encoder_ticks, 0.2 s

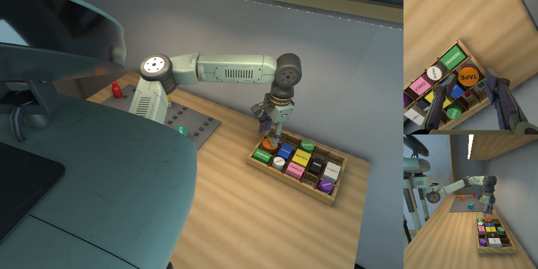R joints -19 107 81 100 72 96 150, 642 -270 96, 0 0 -100, 80 60 0, 60. Torso joints 568. Base. Camera 27 -252 677, 66 24 -71, 35 -94 0
1828,3261,2969,3182,2869,3135,3760,60,568,0,0,2048

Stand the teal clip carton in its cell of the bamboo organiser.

1796,3279,2968,3203,2849,3126,3673,63,568,0,0,2048
